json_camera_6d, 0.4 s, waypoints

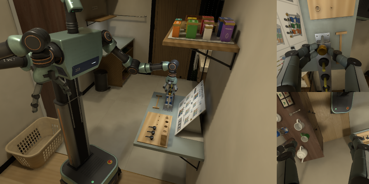R -342 29 707, -3 86 51, 50 -43 75, 126, tips 0 -75 146, 12 74 147, -12 74 147. L 250 6 1418, -3 86 51, -92 -22 33, 25, tips 0 22 145, 12 -21 147, -12 -20 147. Base. Camera 882, 3 -86 -51
{"right": {"position": [-0.342, 0.029, 0.707], "rotation": [-0.865, -0.275, 0.419, 0.501, -0.426, 0.753], "gripper": 0.126, "thumb": [0.000, -0.075, 0.146], "index": [0.012, 0.074, 0.147], "middle": [-0.012, 0.074, 0.147]}, "left": {"position": [0.250, 0.006, 1.418], "rotation": [-0.394, 0.456, -0.798, -0.919, -0.224, 0.326], "gripper": 0.025, "thumb": [0.000, 0.022, 0.145], "index": [0.012, -0.021, 0.147], "middle": [-0.012, -0.020, 0.147]}, "base": [0.000, 0.000, 0.000]}

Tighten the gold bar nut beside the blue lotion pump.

{"right": {"position": [-0.342, 0.030, 0.706], "rotation": [-0.865, -0.274, 0.420, 0.501, -0.426, 0.753], "gripper": 0.126, "thumb": [0.000, -0.075, 0.146], "index": [0.012, 0.074, 0.147], "middle": [-0.012, 0.074, 0.147]}, "left": {"position": [0.250, 0.007, 1.417], "rotation": [0.463, 0.459, -0.759, -0.886, 0.214, -0.411], "gripper": 0.025, "thumb": [0.000, 0.021, 0.145], "index": [0.012, -0.021, 0.147], "middle": [-0.012, -0.020, 0.147]}, "base": [0.000, 0.000, 0.001]}
